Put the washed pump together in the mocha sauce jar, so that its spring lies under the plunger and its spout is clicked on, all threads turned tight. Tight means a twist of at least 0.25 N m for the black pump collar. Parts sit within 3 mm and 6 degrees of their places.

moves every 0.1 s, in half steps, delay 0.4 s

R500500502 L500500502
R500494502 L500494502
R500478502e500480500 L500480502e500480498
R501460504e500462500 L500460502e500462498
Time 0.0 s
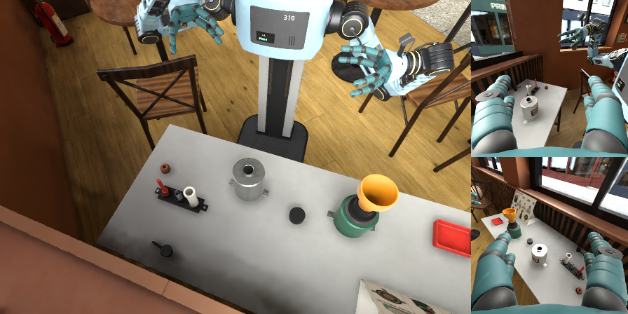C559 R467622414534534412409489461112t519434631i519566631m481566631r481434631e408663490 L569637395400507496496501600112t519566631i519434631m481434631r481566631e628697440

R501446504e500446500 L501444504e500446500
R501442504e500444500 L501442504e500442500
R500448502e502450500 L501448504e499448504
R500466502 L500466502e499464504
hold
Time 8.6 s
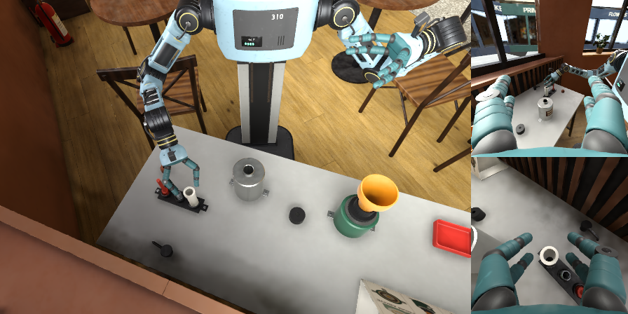C559 R449701344530567432408500460051t519467631i519535631m481535631r481465631e411685452 L574625390405507470470501595112t519566631i519434631m481434631r481566631e620685448

R508532489
R507540491
R504540497
R500534502
R498522502
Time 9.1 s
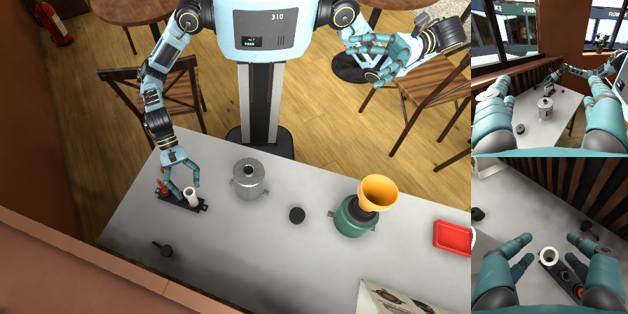C559 R450702343529567432408500460050t519467631i519533631m481533631r481467631e411685452 L574625390405507470470501595112t519566631i519434631m481434631r481566631e620685448

R500512502
hold
hold
hold
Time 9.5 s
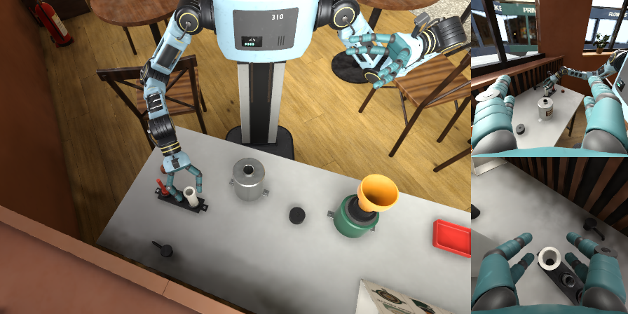C559 R451708342530567432408500460050t519467631i519533631m481533631r481467631e413687452 L574625390405507470470501595112t519566631i519434631m481434631r481566631e620685448

hold
Rt500505500i500495500m500495500r500505500
hold
Rt500505500i500495500m500495500r500505500
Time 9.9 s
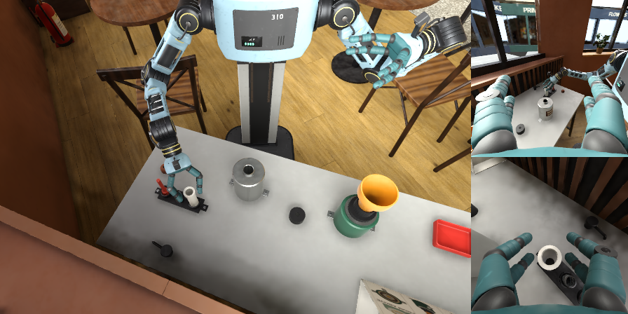C559 R451710342529567432408500460050t519467631i519533631m481533631r481467631e414687452 L574625390405507470470501595112t519566631i519434631m481434631r481566631e620685448

Rt500505500i500494500m500494500r500505500
Rt500505500i500495500m500495500r500505500
Rt500504499i500494499m500494499r500506499
Rt500506498i500490497m500490497r500510497
Rt500501500i500499500m500497500r500503500
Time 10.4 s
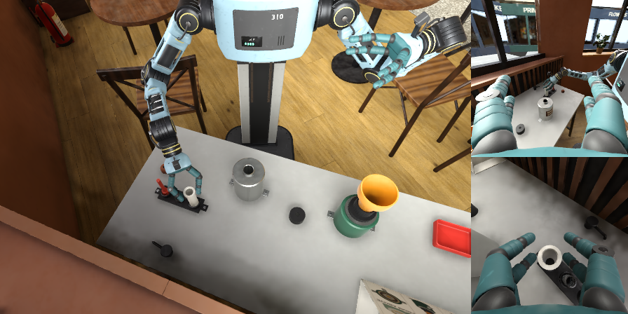C559 R451710342529567432408500461041t519472631i519529631m481529631r481471631e414687452 L574625390405507470470501595112t519566631i519434631m481434631r481566631e620685448

R498486502m500498500r500503500
R498462502t500498501m500497500
R505430503
R513400506i500501500m500496499r500504499
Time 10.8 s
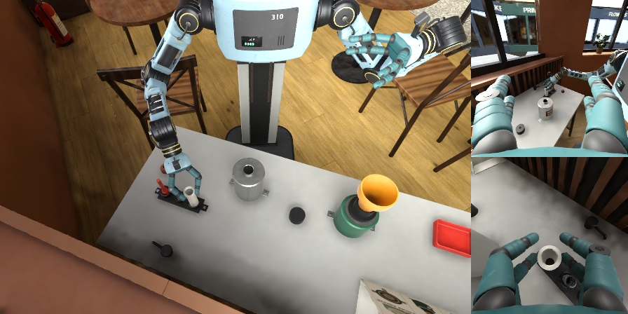C559 R451710342529567432408500461027t519478630i519521630m481525631r481474631e414687452 L574625390405507470470501595112t519566631i519434631m481434631r481566631e620685448

R530384511m500496499r500505499
R551378518m500495499
R575386525r500506499e507484442
R596400531m500494499
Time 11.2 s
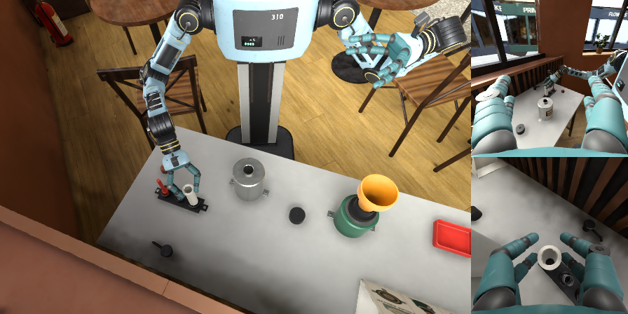C559 R451706342529567432408500461031t519477631i519523631m481526632r481474632e413686451 L574625390405507470470501595112t519566631i519434631m481434631r481566631e620685448

R611418537m500494498r500506499
R622434541r500507499
R624448543m500493498
R620458542
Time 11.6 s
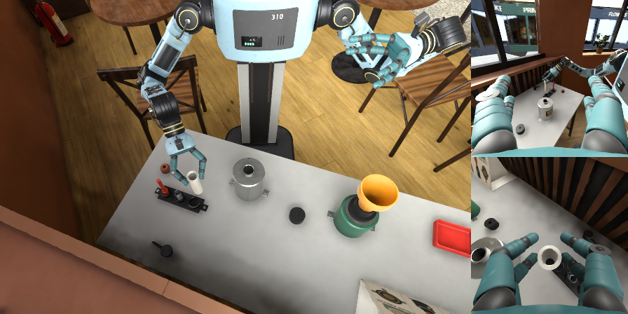C559 R460685345529567432408500461031t519477631i519524631m481526632r481474631e412684444 L574625390405507470470501595112t519566631i519434631m481434631r481566631e620685448

R611468539r500507498
R599476535m500492498r500508498
R584488529
R567500524r500508498
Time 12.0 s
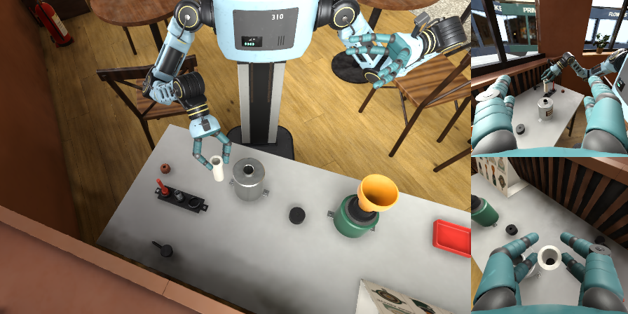C559 R477675350529567431408500461031t519477631i519524631m481526631r481474632e419684433 L574625390405507470470501595112t519566631i519434631m481434631r481566631e620685448

R545510517m500491498
R524516510r500509498
R509516507
Rm500490498r500509497
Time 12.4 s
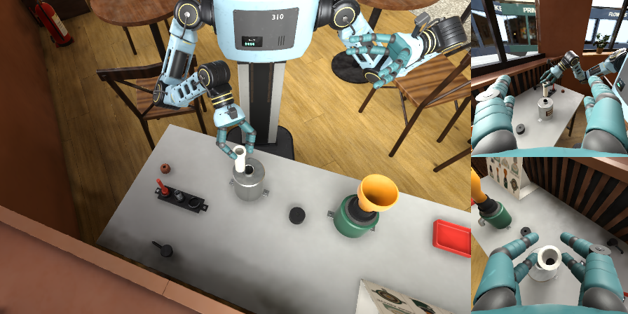C559 R495671356529567431408500461031t519477631i519524631m481526631r481475632e430685425 L574625390405507470470501595112t519566631i519434631m481434631r481566631e620685448

hold
Rr500510497
R498500502m500489498
hold
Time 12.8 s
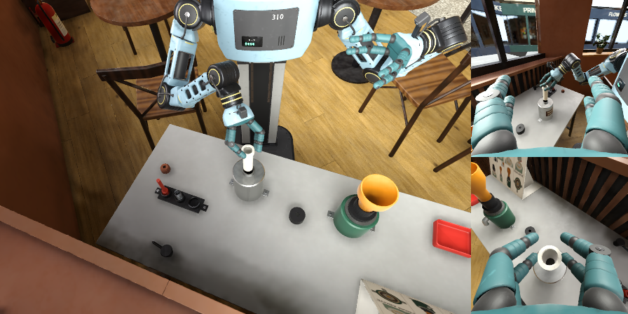C559 R500673358529567432408500461031t519477631i519524631m481526631r481475632e433686424 L574625390405507470470501595112t519566631i519434631m481434631r481566631e620685448

hold
Rr500511498
Rm500488497
R496500501
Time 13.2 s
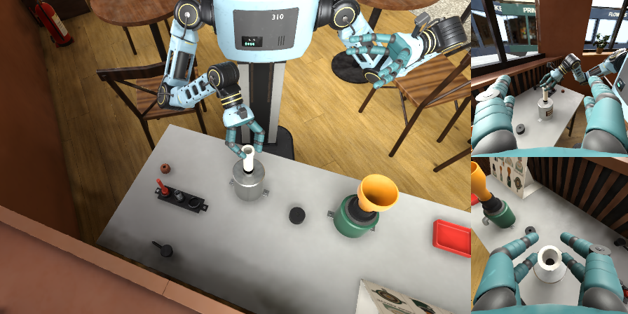C559 R500674358529567432408500461031t519477631i519524631m481525631r481475631e433686424 L574625390405507470470501595112t519566631i519434631m481434631r481566631e620685448

Rr500511497
Rm500487497
Rr500512497
hold
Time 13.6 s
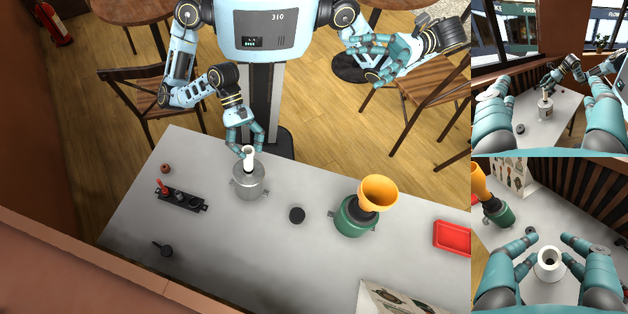C559 R500674358529567432408500461031t519477631i519524631m481525632r481475631e433686425 L574625390405507470470501595112t519566631i519434631m481434631r481566631e620685448

hold
R499506504m500487496
R499514504m500486496r500513497e491500506
R499522504
R498526502r500513496
R498534502m500486496
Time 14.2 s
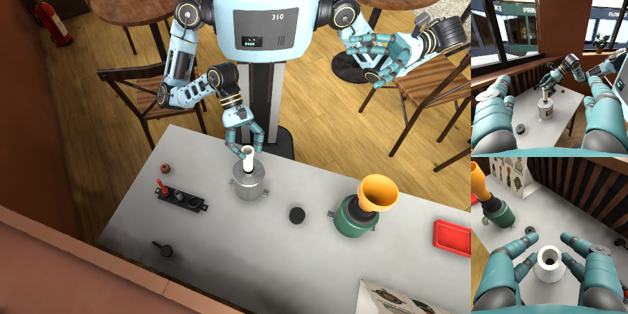C559 R500674357529567432408500461031t519477631i519524631m481525632r481475631e433686425 L574625390405507470470501595112t519566631i519434631m481434631r481566631e620685448

R498544502r500514496
R498556502
R498566502m500485496
R498570502m500485495r500514496
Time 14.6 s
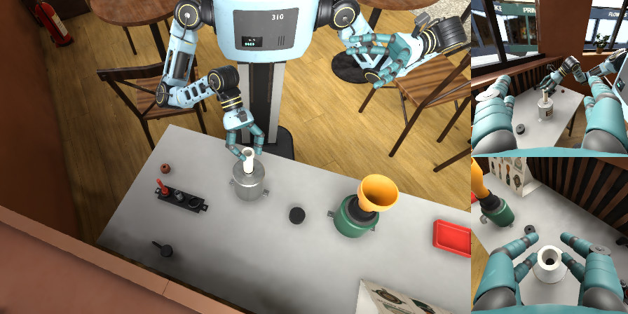C559 R500678358529567432408500461031t519477631i519524631m481525631r481475631e432687426 L574625390405507470470501595112t519566631i519434631m481434631r481566631e620685448

R496568503
R496560503r500515496
R498550502m500485495
R498538502e490502516
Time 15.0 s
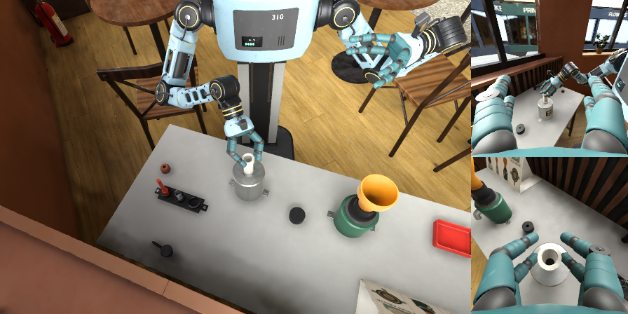C559 R500687358529567432408500461031t519477631i519524631m481525631r481475631e430689431 L574625390405507470470501595112t519566631i519434631m481434631r481566631e620685448

R498528502m500484495
R498516502r500516495
R498508502
R498502502
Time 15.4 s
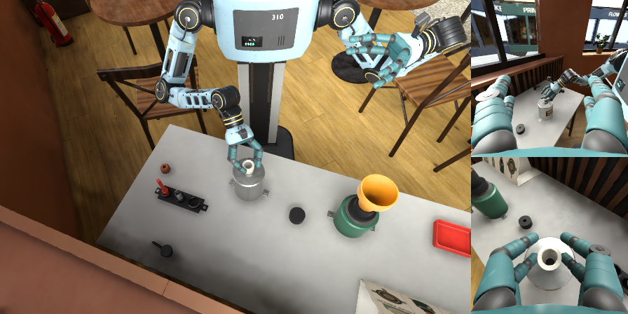C559 R500697358529567432408500461031t519477631i519524631m481525631r481475631e428692437 L574625390405507470470501595112t519566631i519434631m481434631r481566631e620685448

hold
hold
Rt500494500i500506500m500489496r500510496
Rt500491500i500509500m500494497r500506497
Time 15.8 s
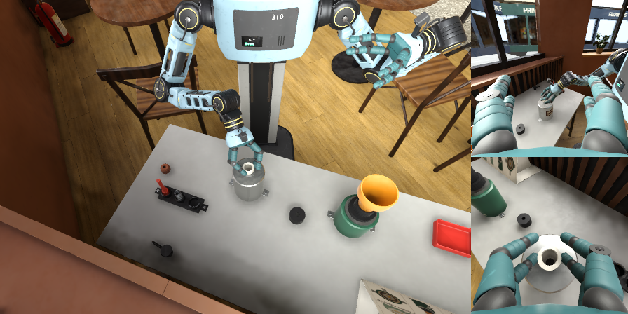C559 R500700358529567432408500461031t519477631i519524631m481525631r481475631e427692438 L574625390405507470470501595112t519566631i519434631m481434631r481566631e620685448

Rm500495497r500505497
Rm500496498r500504498
Rt500498500m500498499r500503499
Rm500499499r500501499
Rm500500499r500501500
Rm500501500r500499500
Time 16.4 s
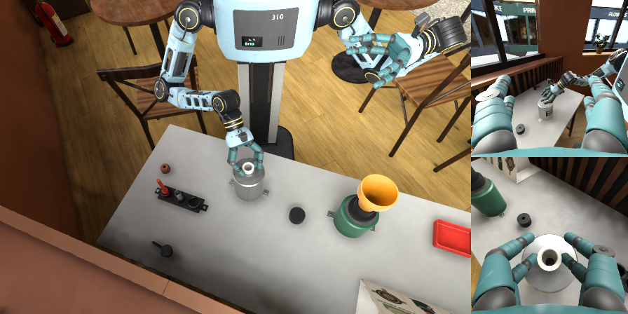C559 R500700358529567432408500461045t519469631i519530631m481525630r481474630e427692438 L574625390405507470470501595112t519566631i519434631m481434631r481566631e620685448

R498496502m500502501r500498501
R494478501m500503501r500497501
R488460498500502500500m500504501r500496501
R474454490500514500500m500504501r500496501
R458460480500526500500
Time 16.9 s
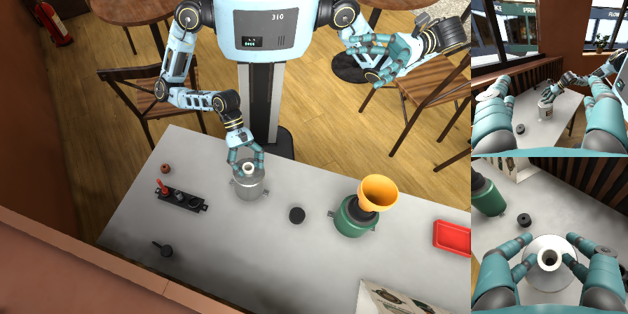C559 R500700358529567432408500461049t519467631i519532631m481527630r481473630e427692438 L574625390405507470470501595112t519566631i519434631m481434631r481566631e620685448

R434470468500538500500r500497500
R415480461500544500500e496494490
R405488460500546500500m500501500r500499500e493494493
R405496464500548500500e493494495
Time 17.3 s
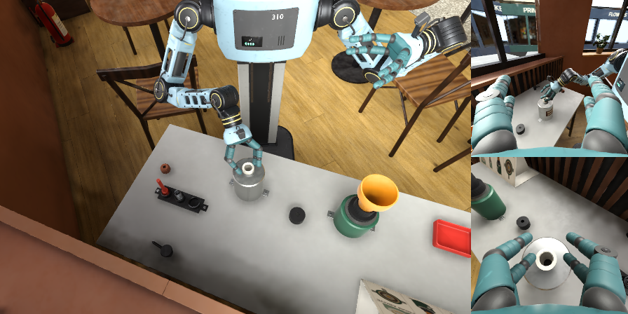C559 R498695357528567431407500462049t519467631i519532631m481530631r481470631e427691437 L574625390405507470470501595112t519566631i519434631m481434631r481566631e620685448

R408504470500548502500
R411510476498548502500
R410518484498548502500
R409524490498548500500
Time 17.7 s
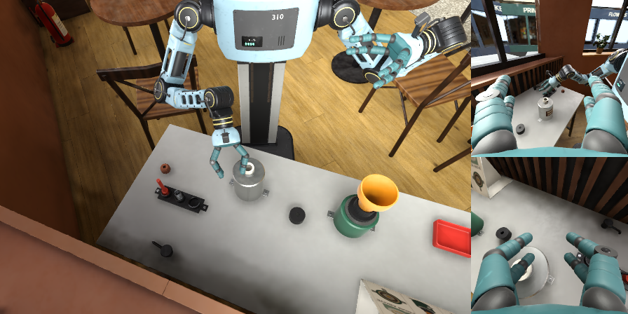C559 R486691351513567427401501484049t519467631i519533631m481532631r481467631e428690435 L574625390405507470470501595112t519566631i519434631m481434631r481566631e620685448

R407532499500548500500e493504517
R403540503500548500500e489504520
R398548510500548502500e484504527
R397554514500544502500e483504535
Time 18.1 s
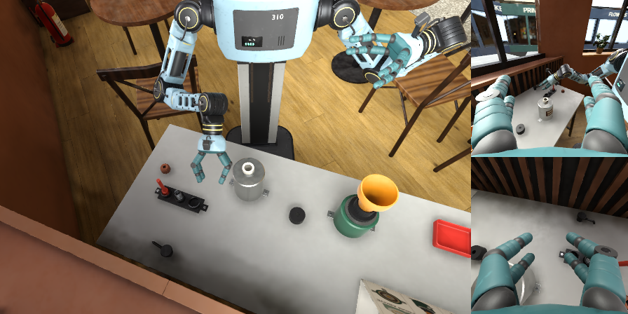C559 R471693346493567426401500510049t519467631i519533631m481532631r481467631e427690436 L574625390405507470470501595112t519566631i519434631m481434631r481566631e620685448

R401554516500542502500e487504532
R415552515500538502500e492506526
R435544512500536500500e504508515
R453536509500530500500e520514509
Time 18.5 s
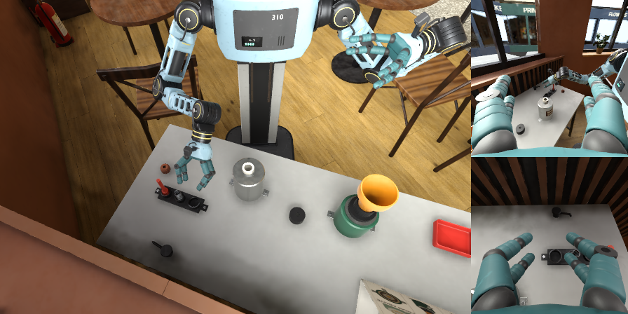C559 R455699346474567431407501536049t519467631i519533631m481532631r481467631e425691439 L574625390405507470470501595112t519566631i519434631m481434631r481566631e620685448

R471528507500524500500e529518505
R483524505500518502500e531518505
R490520504500512502500
R494518503
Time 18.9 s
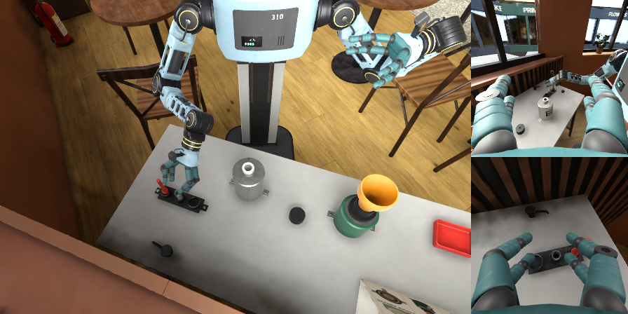C559 R439708348457567439418500558049t519467631i519533631m481532631r481467631e424692444 L574625390405507470470501595112t519566631i519434631m481434631r481566631e620685448

hold
R498506502
hold
hold
